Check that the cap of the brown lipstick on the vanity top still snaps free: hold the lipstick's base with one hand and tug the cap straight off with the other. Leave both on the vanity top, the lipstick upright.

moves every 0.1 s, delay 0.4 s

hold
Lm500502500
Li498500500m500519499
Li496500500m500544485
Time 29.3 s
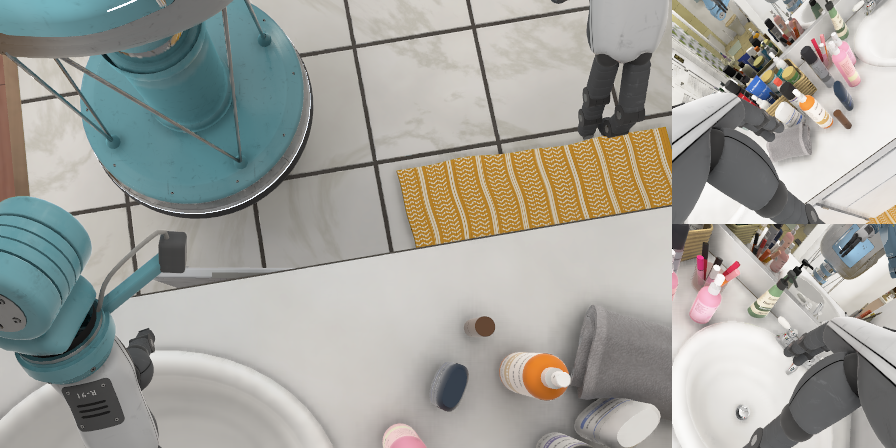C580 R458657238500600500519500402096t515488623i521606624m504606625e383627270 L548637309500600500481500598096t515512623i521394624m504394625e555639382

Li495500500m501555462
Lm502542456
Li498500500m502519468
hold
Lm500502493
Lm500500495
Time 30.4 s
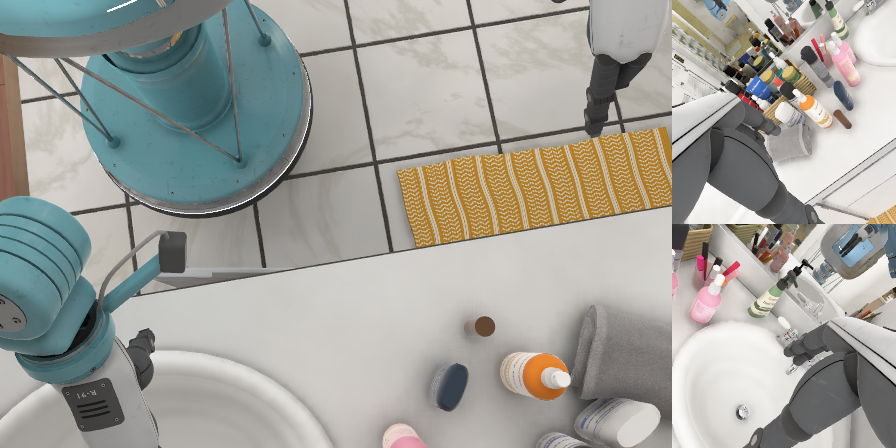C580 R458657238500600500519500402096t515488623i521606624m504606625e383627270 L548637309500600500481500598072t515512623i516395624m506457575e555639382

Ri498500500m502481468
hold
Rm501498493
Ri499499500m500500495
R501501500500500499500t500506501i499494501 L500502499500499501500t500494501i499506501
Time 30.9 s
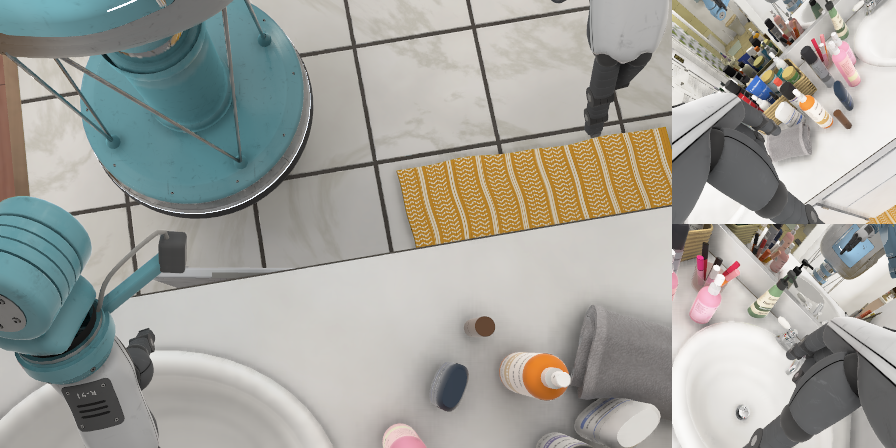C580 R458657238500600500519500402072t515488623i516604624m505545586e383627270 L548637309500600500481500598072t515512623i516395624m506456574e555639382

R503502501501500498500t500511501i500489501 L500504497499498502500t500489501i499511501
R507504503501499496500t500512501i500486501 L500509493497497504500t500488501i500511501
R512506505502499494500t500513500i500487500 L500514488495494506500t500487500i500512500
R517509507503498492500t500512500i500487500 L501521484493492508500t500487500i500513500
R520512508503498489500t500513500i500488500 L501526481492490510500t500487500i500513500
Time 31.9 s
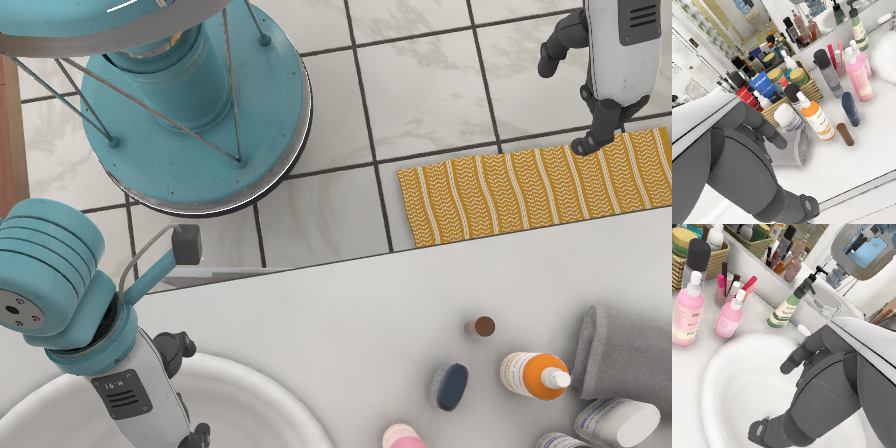C580 R467662241515599504522501402037t515510624i515580625m506544574e384632271 L547647301486598489467506594037t515489624i515418625m506456574e551647384

R523516509504498486500t500505500i500493500m500500499e501518507 L501534482490487512500
R523517508504498486500t500502500i500499500m500499500 L502534482490488512500i500499500
R522518508503497487500t500506500i500496500m500500499 L501535483490488512500
R522519508503497487500t499500500i500503500m500500501 L501536483491488512500
R521520508504498487500t500499500 L500536484491487512500
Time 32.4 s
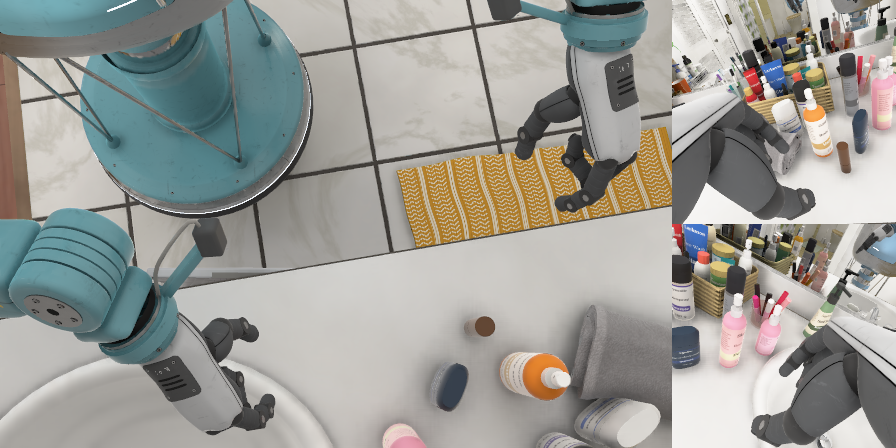C580 R479668246534593511526502403032t515514624i515578625m506544574e385642275 L547663291471591470447510584029t515484624i515423625m506457574e541662386

R521520508504498487500 L500535484491487512500
R520521508504498487500t500499500e503514511 L499535484491488512500
R517520506503498488500e502508507 L498532485491489511500
R514519505503498490500e501504504 L497528487492490509500
R511516504502498492500e502503502 L497523489494492508500
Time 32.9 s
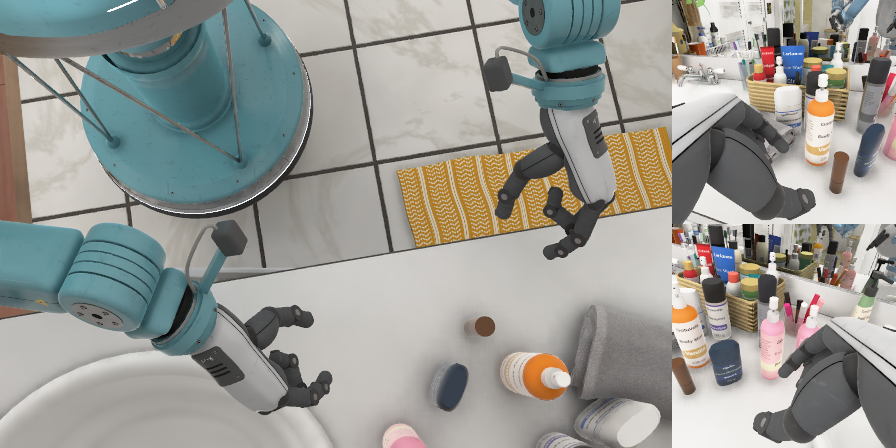C580 R493678250556580520531502405029t515516624i515577625m506543575e387652280 L547682280460575447426508567030t515484624i515422625m506456574e525676385

R508513504502499493500e502503502 L497518491496494506500
R506509503502499495500e501501501 L497513493497495504500
R503506501501499497500e501499500 L497508496498497503500
R502504500e501499499 L499504498499498502500
Re500499500
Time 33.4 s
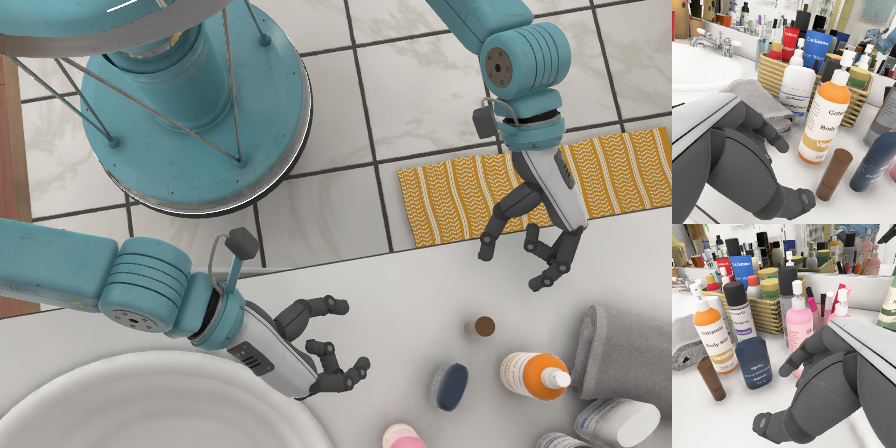C580 R501687253569568526535500406029t515516624i515577625m506543575e388656283 L546696272459559431415502552030t515484624i515422625m506456574e509685380

L500500500
hold
hold
L497506493t500496500i500503500
L494511486t500495500i500505500
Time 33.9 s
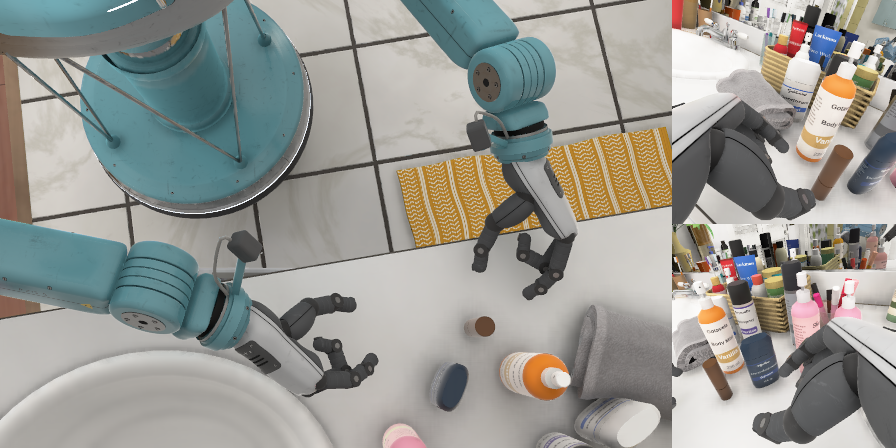C580 R502690254571565527536500407029t515516624i515577625m506543575e389656283 L545699270460556428413500549030t515484624i515422625m506456574e505687378

L491517479t500495500
L489519476t500496500i500504500e498502485
L489518478t500493499i500507499m500500499e503501488
L492514482t500499500i500501500m500500501e502501490
L494509487t500494499i500506499m500500499e498501491
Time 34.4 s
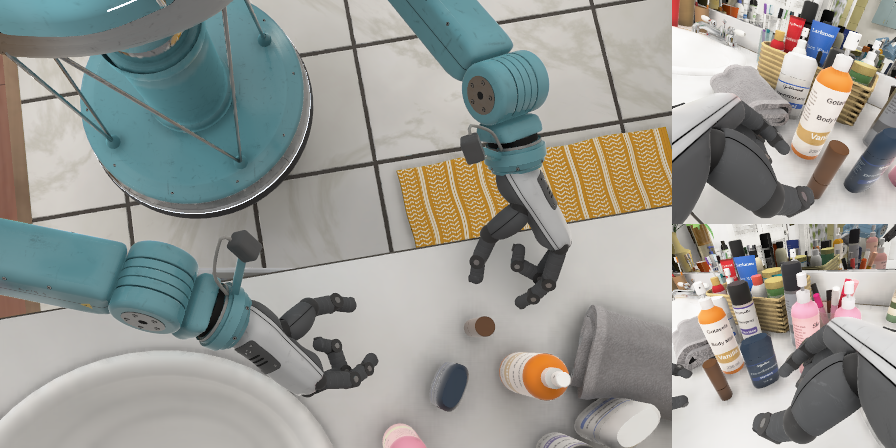C580 R502690254571565527536500407029t515516624i515577625m506543575e389656284 L543702267460556428413500549025t515481624i515426625m506456574e504687376

L495505492t501487497i502513497m500500497e497501493
L498502497t500497500i500503500m500499500e498500497
L500502499t499500501i499500501m500500501
Lt500496500i500503500
Lt502481494i503519494m500500498
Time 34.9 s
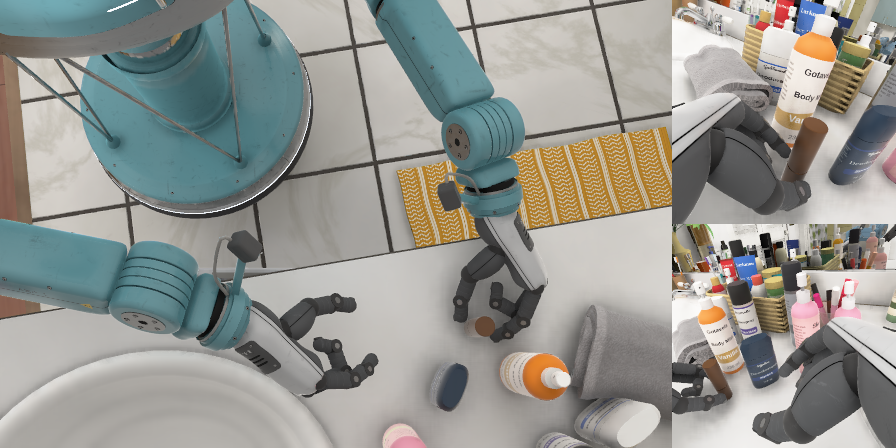C580 R502690254571565527536500407029t515516624i515577625m506543575e389656283 L539709257459556428413500549015t515475624i515432625m506457574e504688369

Lt503468487i505531487m500500497
Li505529487m500500497
Lt503470487i504529486m500500497
Rt500501500i500499500 L498499501m500500497
Rt501509499i501492499m500500498 L494496501m500500497
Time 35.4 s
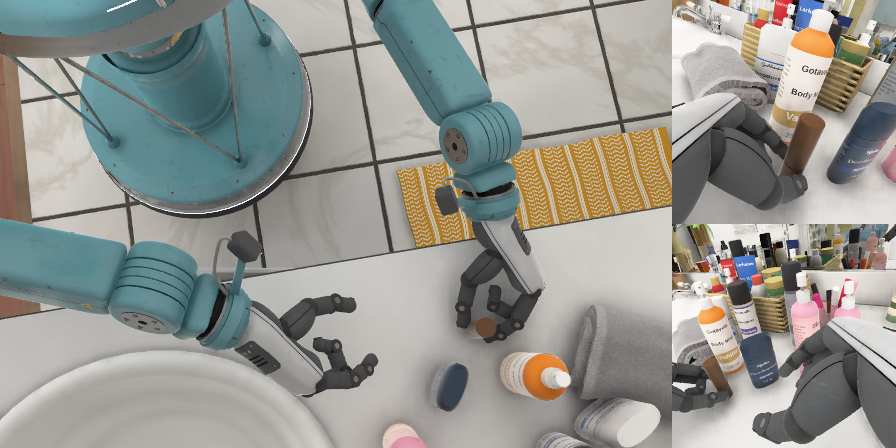C580 R502690254571565527536500407029t515516624i515577625m506543575e389656284 L538710257460556428413500549007t516469623i517437624m506456572e503688368

Rt500503500i500498500m500500499 L485495501m500500497e496501506
Rt500506499i500494499 L475494500e495501511
Rt501514497i501486497m500500498 L467496501m500500497e492501512
Rt500499500i500501500m500500501 L463499501e488501511
R501502500 L465501501e488501510
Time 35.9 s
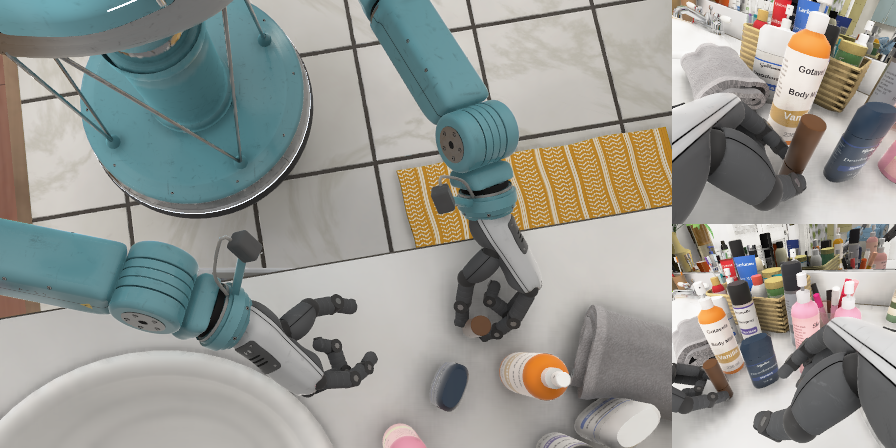C580 R502690254571565527536500407023t516520624i516573625m506543574e389656284 L537709257460556428413500549006t515468623i517438624m506456568e502688368

R505505501i499509502e505498501 L470503501t505470487m500499498e490501508
R510510503e510496502 L477504500e493500506
R513514503e516494503 L486505500e497500504
R515516504e519494505 L493504500e502499503
R515516504e519496507 L498503500e506499503
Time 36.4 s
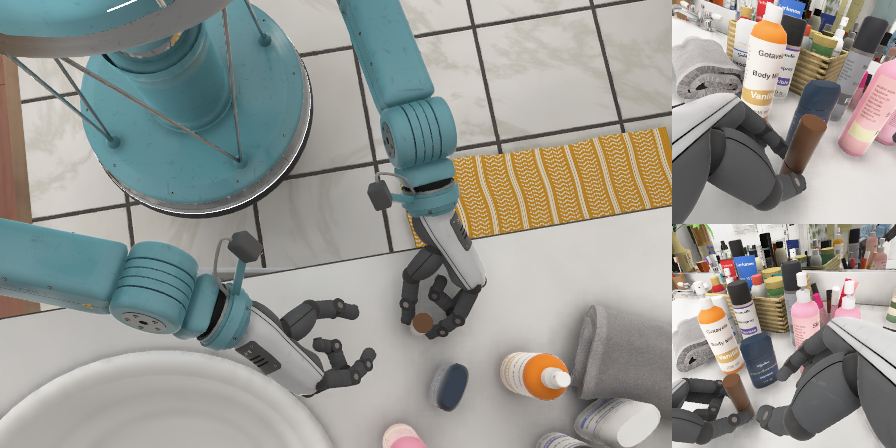C580 R503690254571565527536500407021t516522624i516572625m506543574e389656284 L520708258460556428413500548006t515468623i517438624m506456564e498689374

R514513504e518498508 L500502500e507499502
R511510504e515500508 L500502500e507499502
R508507503e511501507 Le507498502
R505505502e507501505 L500502500
R503503501e504500503
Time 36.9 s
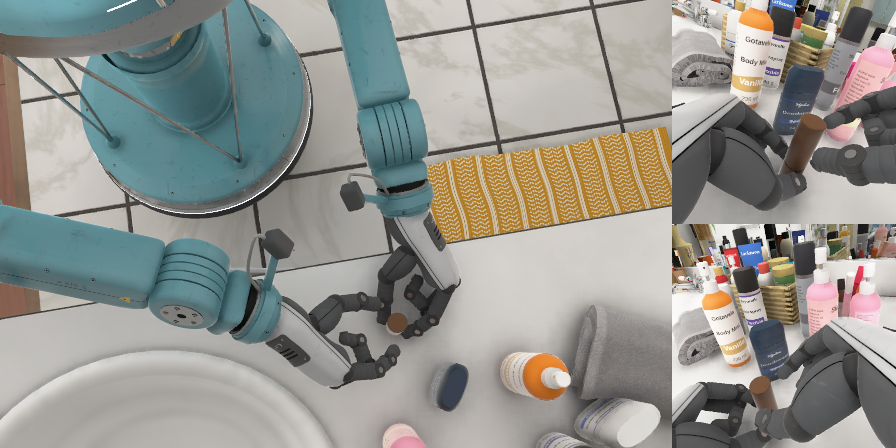C580 R510697256571565527536500407024t515520624i515574626m506543574e397654285 L515710258460556428413500549007t515468623i517438624m506455563e496689376

L500502500
hold
hold
R500500498t500504500i500495500
R500500497
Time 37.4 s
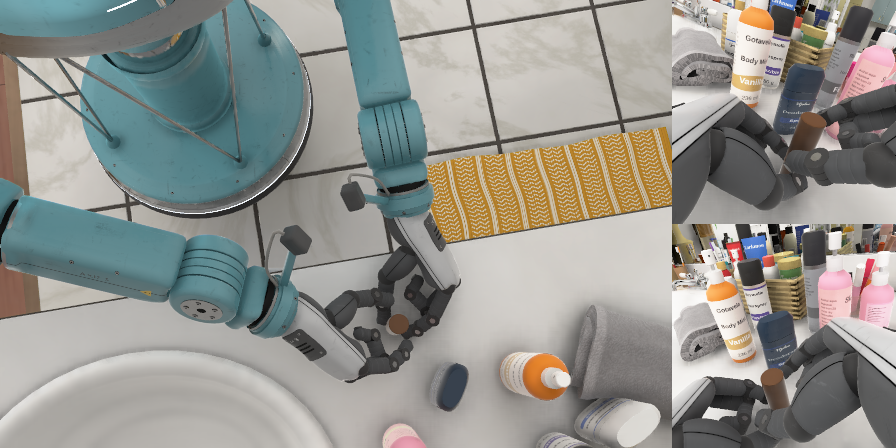C580 R513700257571565527536500407024t515520624i515574626m506543574e403654288 L515710258460556428413500549007t516468623i517438624m506455563e499688376

Rt500504500i500495500
Rt500504500i500494500
Ri500494500
Rt500503501i500494500
Rt500503500i500494500
Rt499504500i500494500
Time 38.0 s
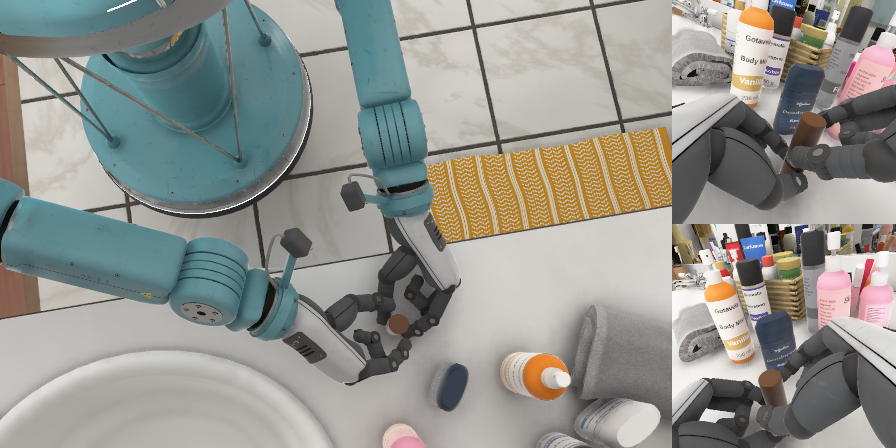C580 R513700256571565527536500407017t516524624i515569626m506543574e403653288 L515710258460556428413500549007t516468623i517438624m506455563e499688376

Rt500505500i500499500
Rt499500500i500497499
Rt501512497i502485495m500500498 L500502500
Rt502524491i505472488m500500497
Rt504534485i507465482m500500497
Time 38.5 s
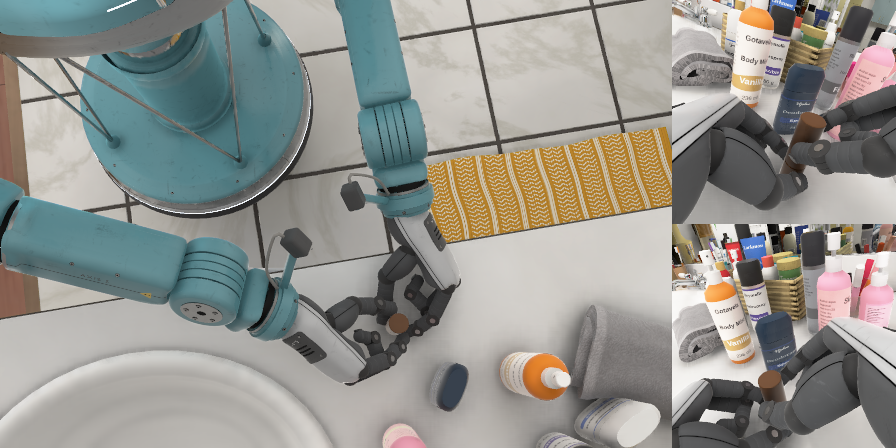C580 R513700256571565527536500407010t515528624i515562626m506543574e403653288 L515710258460556428413500549007t516468623i517438624m506455563e499688376

Rm500500497
R500498500m500500497
R500496500m500500497
R500493500m500500497
R500490500500500499500
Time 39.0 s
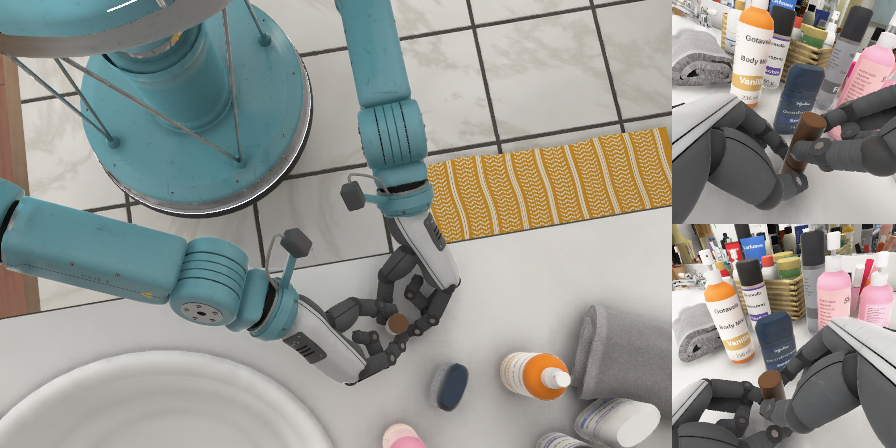C580 R513700256571565527536500407007t516530624i516560625m506544572e403653288 L515710258460556428413500549007t517468623i517438624m506455563e499688376

R500489500m500500497
R500487500
R500484500m500500497
R500482499
R500482499m500501498
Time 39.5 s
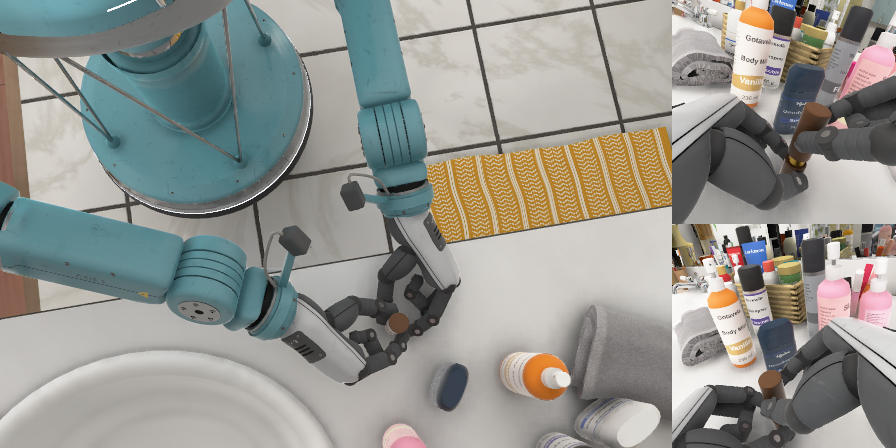C580 R513697256572564527536500407006t515531624i516560625m506544568e402653288 L515710258460556427413500549007t517468623i517438624m506455563e499688376

R500484500
R500491501
R501497500
hold
hold
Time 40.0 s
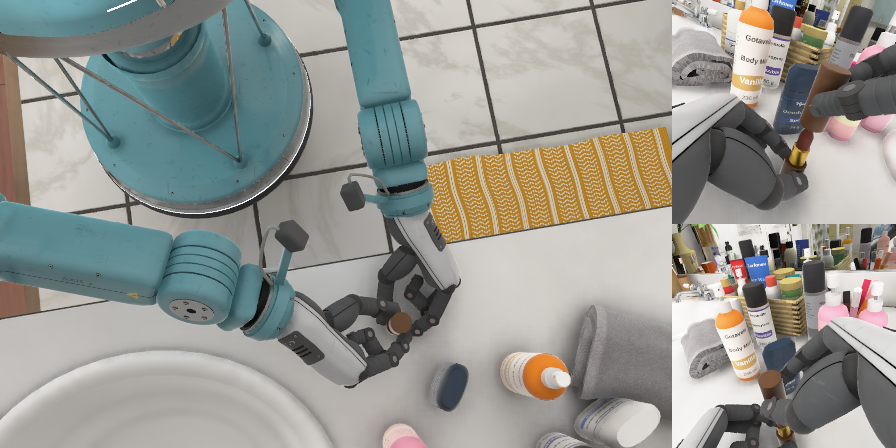C580 R513689256572564527536500407007t515531624i516560625m507544564e400651285 L515710258460556427413500549007t517468623i517438624m506455563e499688376

R500500500
R496501499e496498496
R489502498
R482508496
R478517495
R479526495
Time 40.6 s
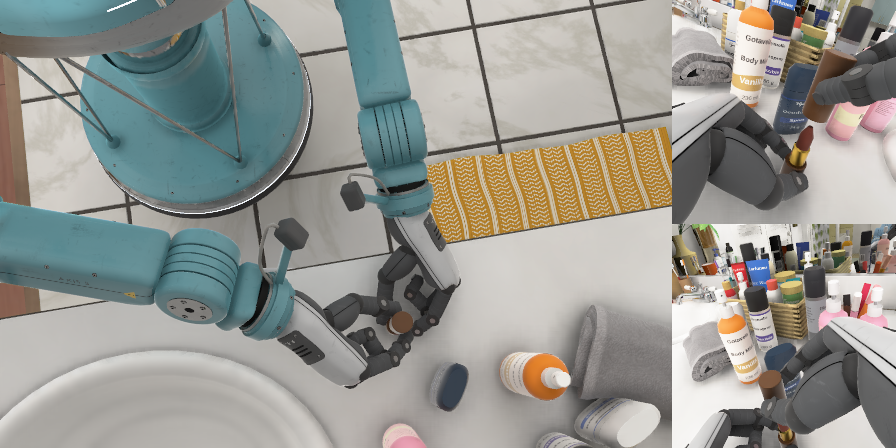C580 R513687256572564527536500407007t515531624i516560625m507545564e400650284 L515710258460556428413500549007t517468623i517438624m506455563e499688376

R484532497
R490532498
R495529499
R498523499
R499516500
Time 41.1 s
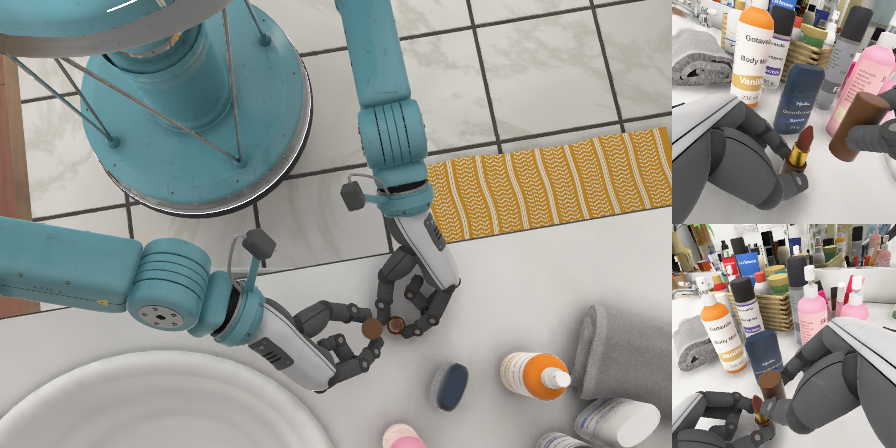C580 R505693255572564527536500407007t515531624i516560625m507545564e391654283 L515710258460556428413500549007t517468623i517438624m506455563e499688376

R500509500
R500505500
R500503500t503517494i503482493 Lt501484495i501515495
R500502500t499500500i500499500 Lt500501500i500501500
Rt500499500i500501500 Li500499500
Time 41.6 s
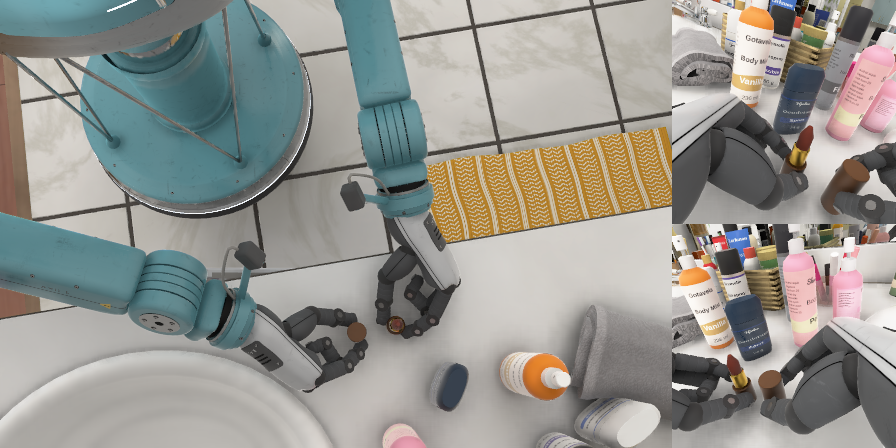C580 R502707254572564527536500407007t515531624i516560625m507545564e392659286 L515710258460556428413500549007t517468623i517438624m506455563e499688376

Rt500499500i500502500 Lt500501500i501498500
Rt500499500i500502500 Lt500501500i501498500
Rt500498500i500502500 Lt500502500i501498500
Rt500492500i500509500m500500502 Lt499511500i499490500m500501504
Rt500489500i500512499m500499506 Lt499511500i499489500m500502507
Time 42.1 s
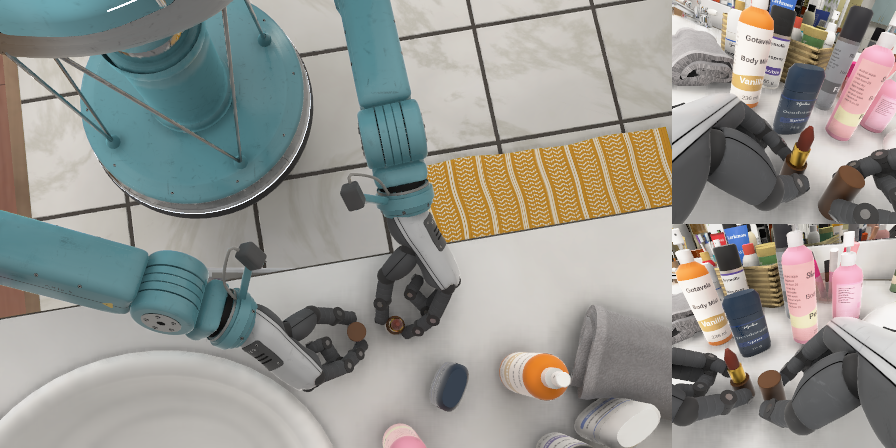C580 R502708254572564527536500407010t515528624i516562626m507545564e392659287 L515711258460556428413500549010t517471624i516437625m506455563e499688376

Rt500492500m500499504 Li499492500m500502507
Rm500500506 Lt499504500i499497500m500500506
Rm500500506 Li499499501m500499505
hold
hold
